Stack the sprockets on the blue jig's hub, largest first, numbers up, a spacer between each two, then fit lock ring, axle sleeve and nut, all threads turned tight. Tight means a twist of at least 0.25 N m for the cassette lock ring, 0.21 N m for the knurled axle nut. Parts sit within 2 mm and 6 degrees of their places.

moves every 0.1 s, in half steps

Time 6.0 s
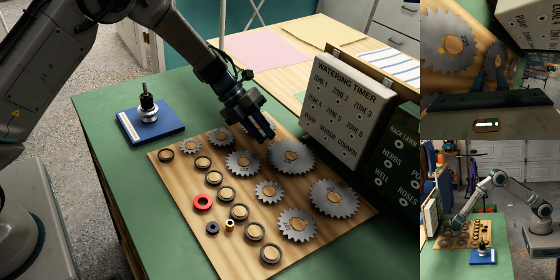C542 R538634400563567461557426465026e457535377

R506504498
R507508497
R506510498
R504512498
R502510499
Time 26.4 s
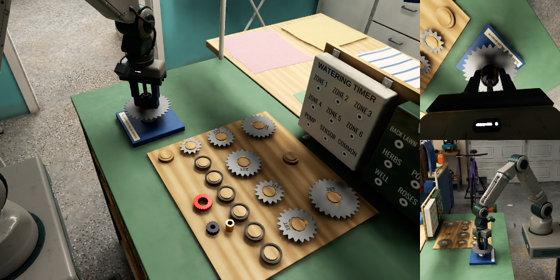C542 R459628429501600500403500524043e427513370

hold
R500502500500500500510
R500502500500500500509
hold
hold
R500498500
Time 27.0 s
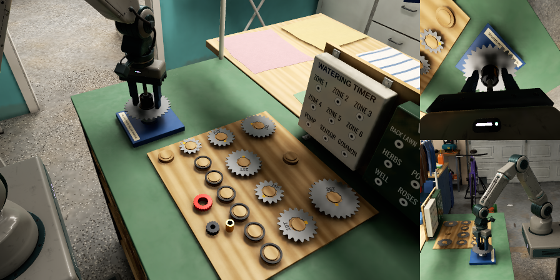C542 R459628429501600500403500524052e427513370

R500482500
R500458500
R502424499
R505402496500500500540
R521406489500500500540
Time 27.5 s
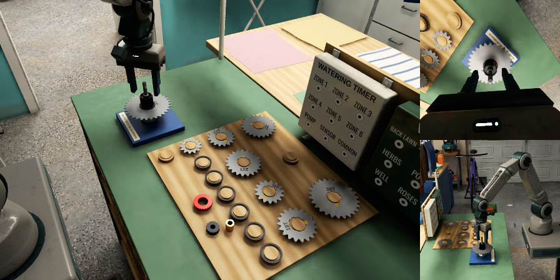C542 R459615429501600500403500524067e424509363

R542430476500500500540
R573466458500502500518
R595496442
R608512432498504501500
R614518430500504500500
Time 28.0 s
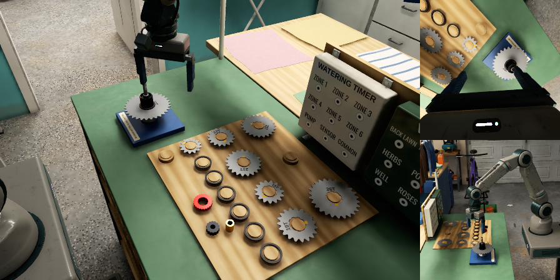C542 R477607417500600500403500526110e428508357

R615520429500504500500
R617520428500504500500
R617520428500506500500
R615520427500506500500
R615520427500506500500
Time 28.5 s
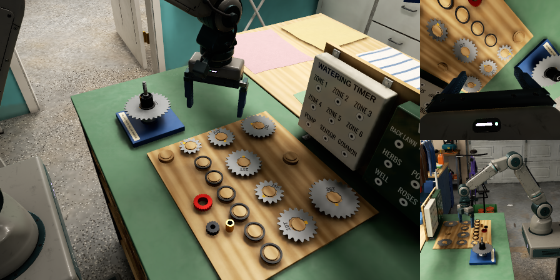C542 R506612399500600500404500530110e442513356

R615520429499506498500
R615520429501506497500
R614520430e569544493
R615520427500504500500
R615522429500506500500
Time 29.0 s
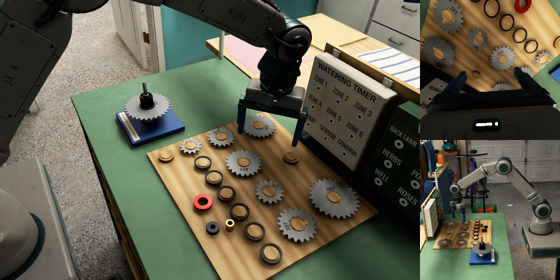C542 R535616381500600500406500533110e460523354

R615522429
R615522429501504497500
R610528431501504497500
R602538437499504498500
R575556453
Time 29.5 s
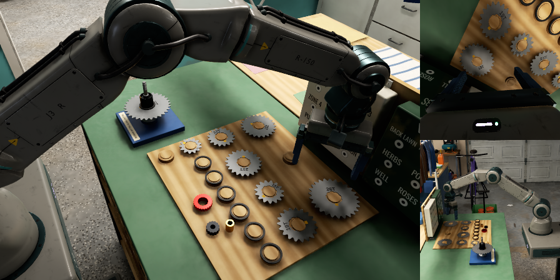C542 R563623363500600500407500537110e480543347

R548570471
R522562486
R509544496
R503520501
R499508503
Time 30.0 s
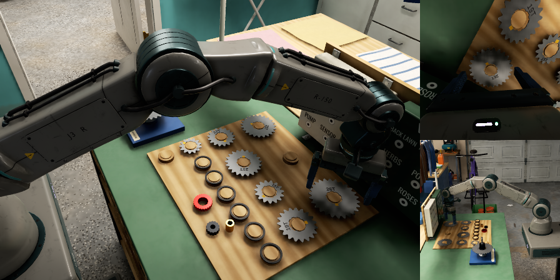C542 R570636359500600500407500537110e486554346

hold
hold
hold
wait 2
R500512500
R498522501
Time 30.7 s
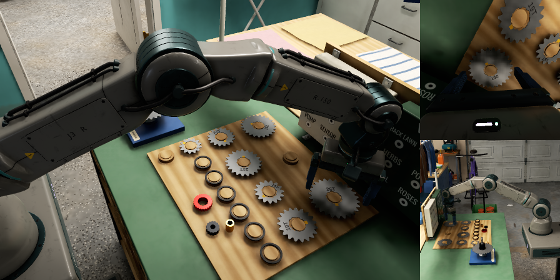C542 R570637359501600500407501537110e486554346

R498526501
R499518503
R498512501
hold
R500500500
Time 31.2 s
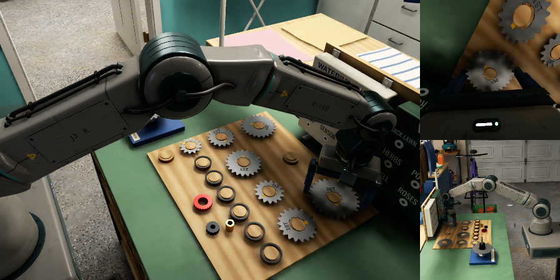C542 R570641359501600500407501537110e487556346

hold
R500500500500500500484
hold
hold
hold
hold
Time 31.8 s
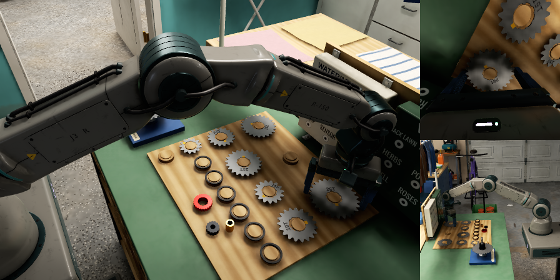C542 R570641359501600500407501537109e487556346

hold
hold
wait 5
R500480500
R500458500501504502500
R497422499501510502500
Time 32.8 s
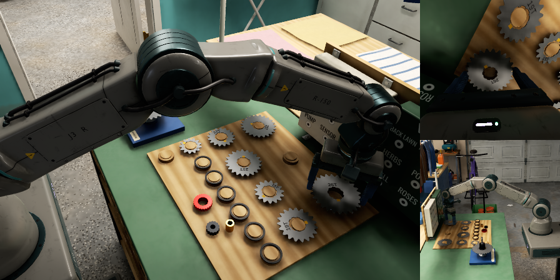C542 R570636359500600500408500539102e486554346

R493398499501516502500
R484376504501520502500
R472374512501524502500
R451390527499524503500
R427412544500526504500
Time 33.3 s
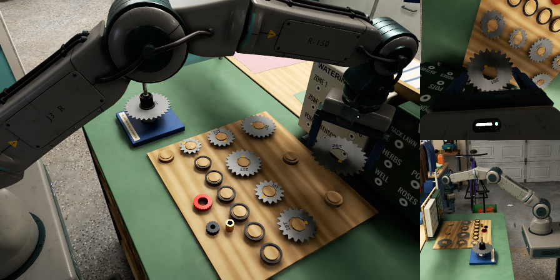C542 R562607363499600501417499556102e479541346

R404446560500526504500
R392472568500528504500
R385492571498528505500e415432536
R386498570498530505500
R386500570500530504500
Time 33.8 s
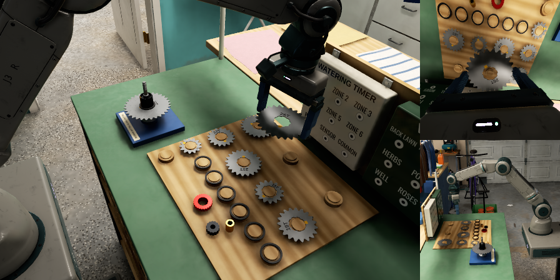C542 R538602378496600501432497573102e459522354

R386500570500530504500
R385500571500530504500
R385502573498530505500
R385500573498530505500
R385500573498530505500
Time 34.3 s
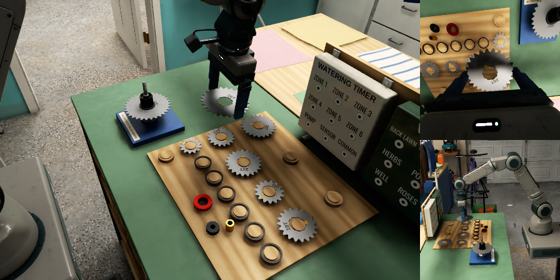C542 R509603397493600502454495589102e441513358

R385500573499528503500
R386502570499528503500
R386502570500526504500
R387502572498526505500
R387500572497524503500
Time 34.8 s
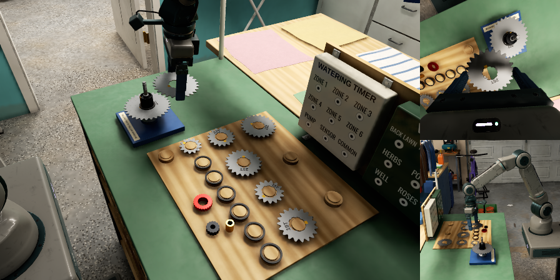C542 R477603417491600503479495598102e427509360

R392504568497522503500
R409518556499516503500
R431536542501510502500
R458554524501506502500
R479564513
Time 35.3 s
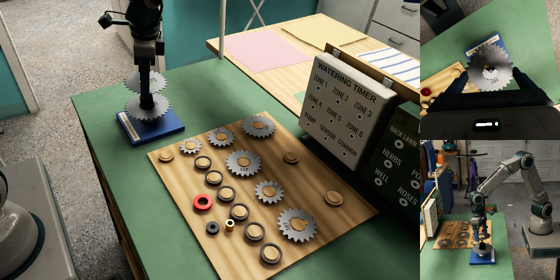C542 R459612428489599503490496599102e422509364

R494558502
R500540500
R501518497
R500506500
hold
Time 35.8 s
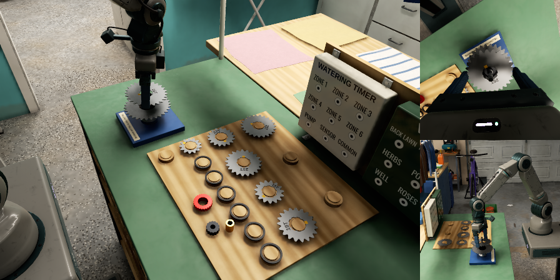C542 R459619429489599503490496599102e424511368

hold
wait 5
R500500500
R500504500
R500508500
R499508498
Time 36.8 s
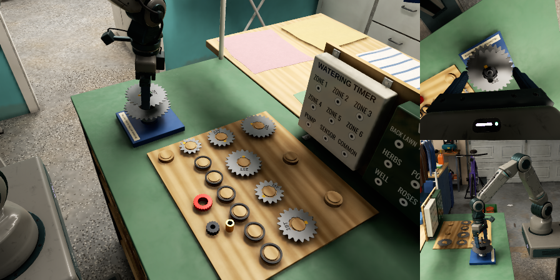C542 R459620429489599503490496599102e424512369

R499506498
hold
R498502501
hold
R496500502499500498500
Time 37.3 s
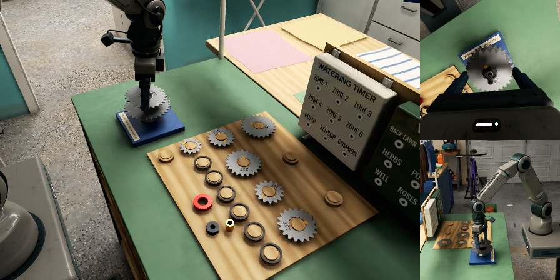C542 R459621429489599503490496599102e424512369

R498502501498500494500
R500504500499500492500
R500508500499500492500
R500510500499500492500
R500510500499500492500
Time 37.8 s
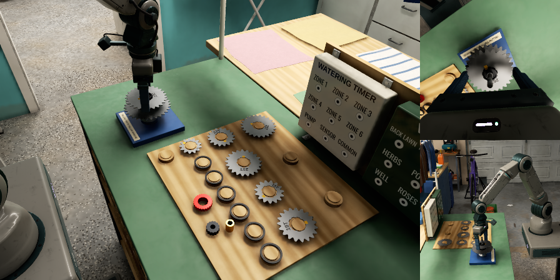C542 R459623429496600501490498599102e422512370

R502510499499500492500
R502510499499500492500
R499510498
R500510500
R500510500
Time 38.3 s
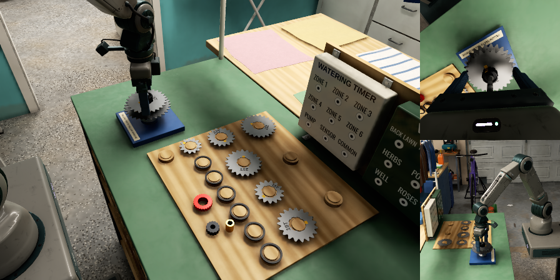C542 R459625429500600501490500599102e421512371

R500510500
R499510498
R499510498
R500508500
hold
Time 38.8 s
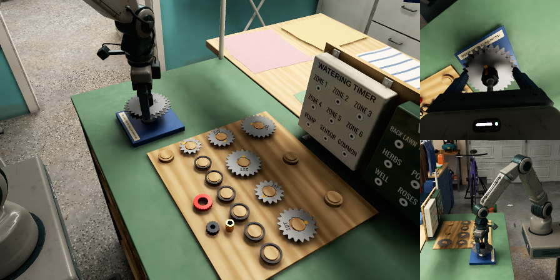C542 R459628429500600500490500599102e421513373

hold
hold
R500500500499500498510
hold
hold
hold
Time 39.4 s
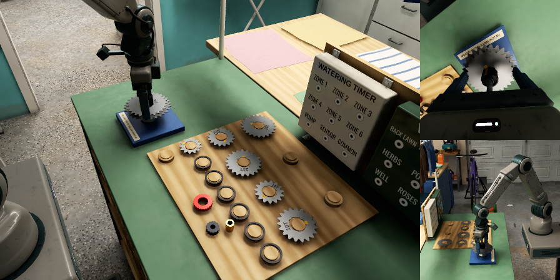C542 R459628429501600500490500599102e421513373

hold
hold
hold
hold
R502488499
R502468499
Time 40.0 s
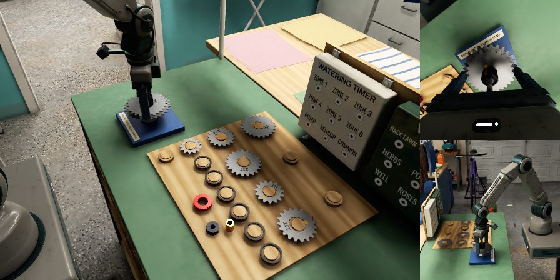C542 R459626429501600500490500599110e421513373

R502438499
R501408497
R512402486500502500460
R527422471500504500460
R551458446500512500460
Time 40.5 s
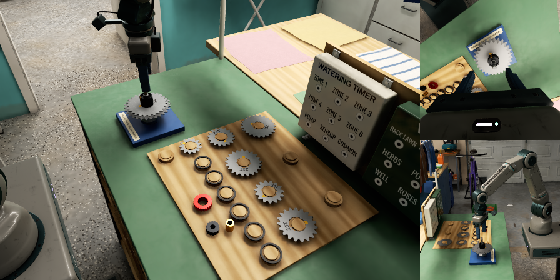C542 R462607425501600501492500600059e418507362

R572492424501522502482
R586516405501530502500
R593526397498534501500
R593528397498536501500
R594532399500536500500
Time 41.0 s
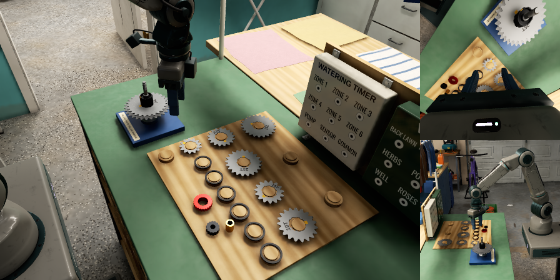C542 R484611401500600500519500598052e423506356

R584544407500530500500
R566562426500520500500
R542580452499510498500e546528531
R524592475499504498500
R507584491
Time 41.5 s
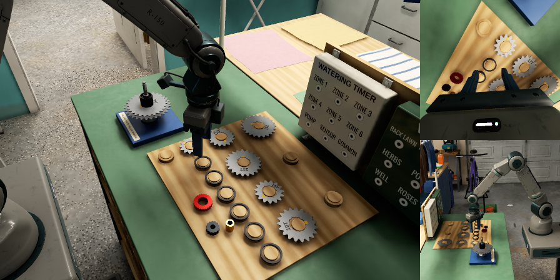C542 R496627387500600500532500595052e435512361

R501562497
R499534498
R500514500
hold
hold
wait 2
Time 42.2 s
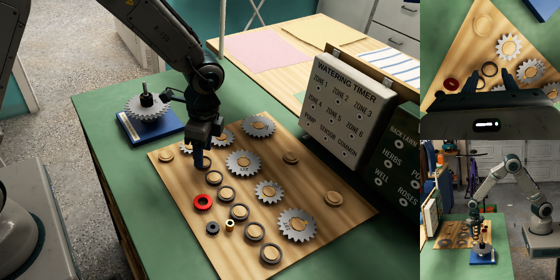C542 R497636387501600500532500595052e439515364

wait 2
R499510498
R499522498
R501526497
R502518499
R500510500
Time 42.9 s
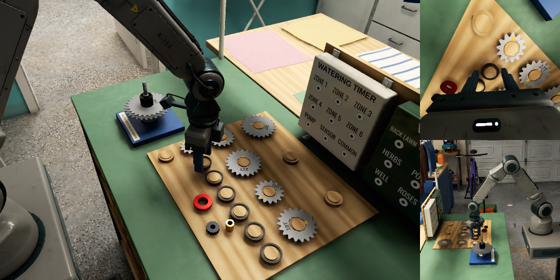C542 R497640386501600500531500595052e441517366

hold
hold
R500498500500500500481
hold
hold
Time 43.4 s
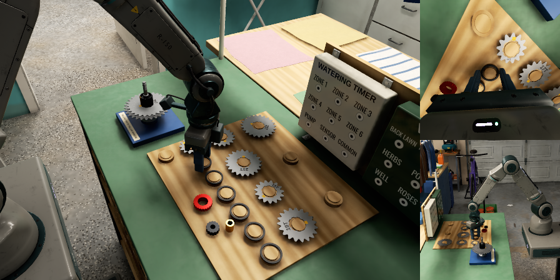C542 R497640387501600500531500595043e442517366

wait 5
R500482500500498500500
R500460500500494500500
R502428499500486500500
R501404502500478500500
R496384506500472500500
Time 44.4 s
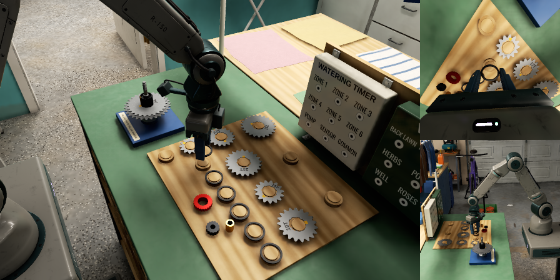C542 R497628387501600500523499597043e436512360

R487378514500468500500
R468390533498464501500
R452410555498462501500
R433444577498462501500
R420470588501462502500
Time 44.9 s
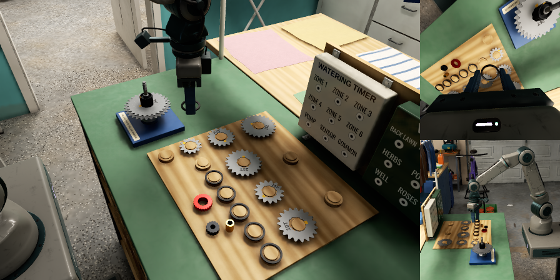C542 R488603397501600500492500600043e424505352

R412492594501462502500
R411502597500462500500
R412508594500464500500
R417510590500468500500
R431522573501476502500
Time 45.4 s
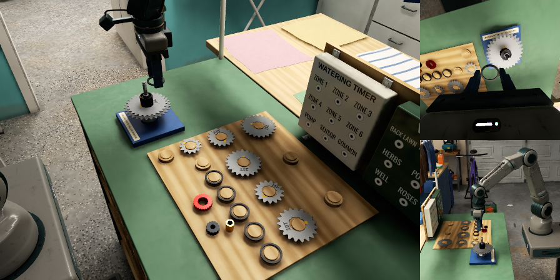C542 R466603421501600500461501592043e419506357

R449540554501486502500
R470558532503494501500
R487564514502498499500
R495556504
R500538500
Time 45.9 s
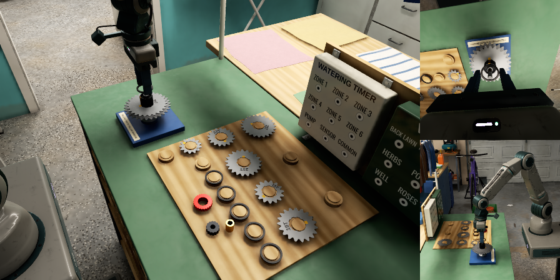C542 R459616429501600500455500589043e421510366

R502520499
R501506497
hold
hold
R500500500
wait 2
R500502500
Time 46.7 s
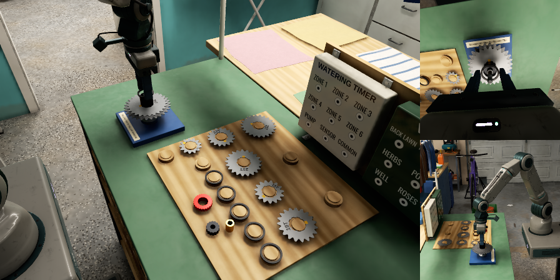C542 R459618429501600500455500589043e421510367

R500506500
R500510500
R500510500
R500510500
R500510500
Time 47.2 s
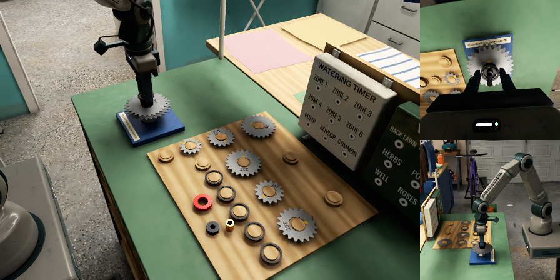C542 R459620429501600500455500589043e422511368

R500510500
R502510499
R502510499
R499512498
R499512498
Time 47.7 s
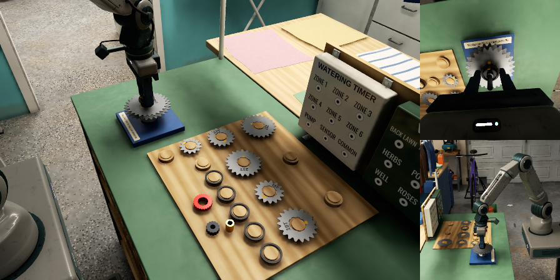C542 R459623429501600500455500589043e422512369

R500510500
R500510500
R500510500
R500512500
R500510500
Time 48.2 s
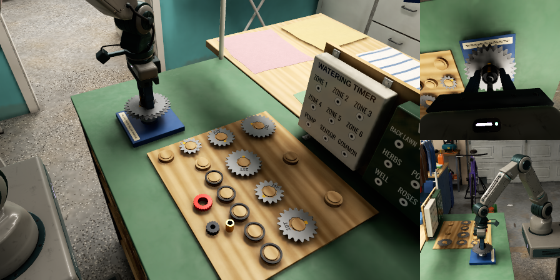C542 R459626429501600500455500589043e423512371

R500508500
hold
hold
R500502500500500500510
R500502500500500500509
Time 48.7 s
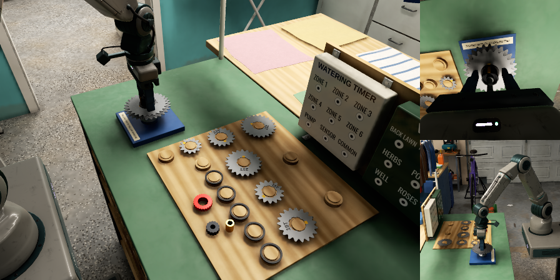C542 R459627429501600501455500589053e423513371

hold
hold
R500498500
R500480500
R502456499
R504422498
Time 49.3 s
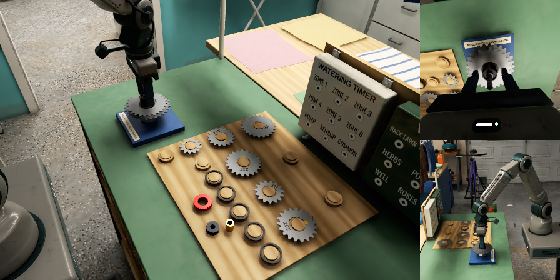C542 R459621429501600501455500589052e422512369

R510402498500500500540
R532412499500502500540
R559444496500506500540
R595484492498512501521
R620510490498518501500e547528534
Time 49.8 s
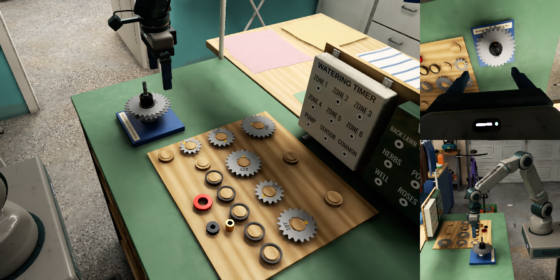C542 R473606427501600500460500592103e423509364

R634526488500524500500
R639530489500526500500
R639530489500526500500
R641530488500528500500
R639528489502528499500
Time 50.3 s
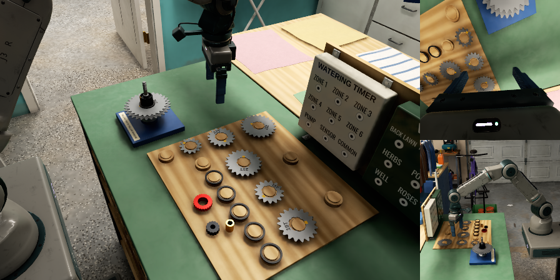C542 R508613425500600500483500598103e441522374

R636530488502526499500
R625542488502520499500
R611560490499516498500
R576576494499510498500
R542584497
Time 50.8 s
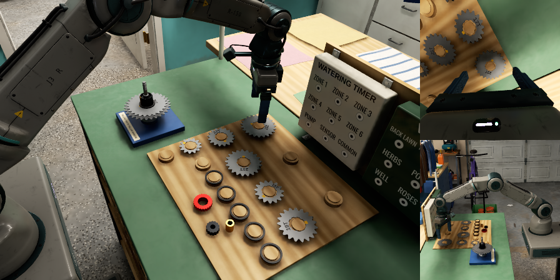C542 R534625422500600499497501600103e461541379

R515570500
R504548500502500499500
R500522500
hold
hold
hold
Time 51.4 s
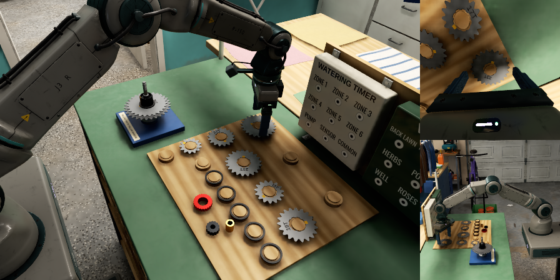C542 R536636422500600500497500600103e465547380

R500500500
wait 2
R500512500
R498522501
R498526501
R498518501500498500500
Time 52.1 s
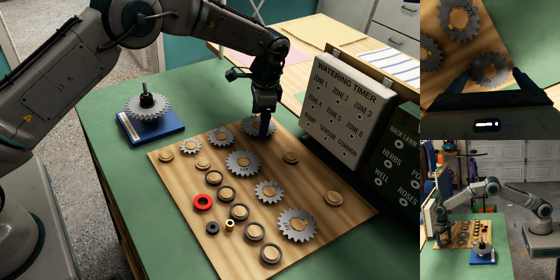C542 R535640422500600500497500600103e465548381

R500510500
hold
hold
R500498500500500500480
hold
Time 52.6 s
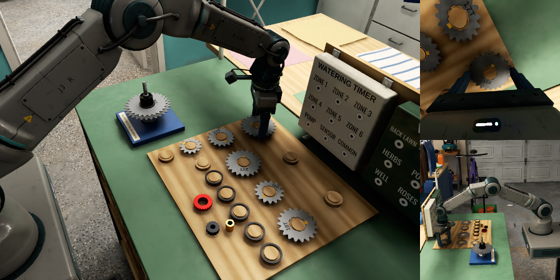C542 R536641422500600500496500600091e465549381

R500500500
hold
hold
R499500498500500500490
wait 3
R500480500500498500500
R500456500500496500500
R500420500498488501500
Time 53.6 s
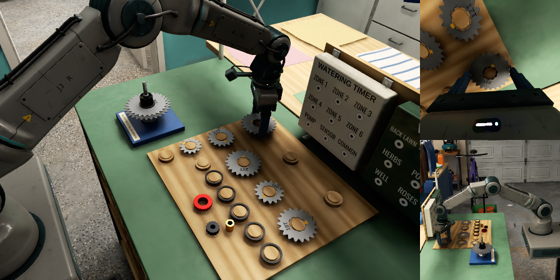C542 R535637422500600500495500600091e465547380

R498396501496480502500
R490376502496472502500
R475374502496470502500
R443390505497468503500
R414416508495468504500
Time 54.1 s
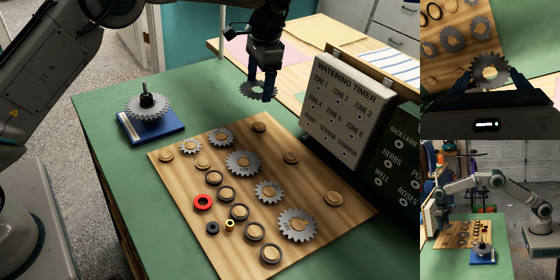C542 R530609422500600497472503596091e458536376

R387450511495466504500
R372476511495464504500
R363494510495462504500
R363500510495464504500
R364502512495466504500
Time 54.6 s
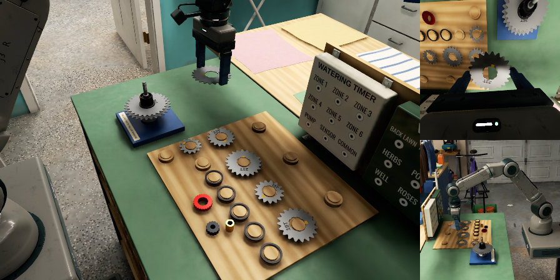C542 R498602425498600493444505583091e439519371

R364504512496466506500
R364502512496468506500
R369504510496472506500
R390518508497478503500
R416536507497484503500
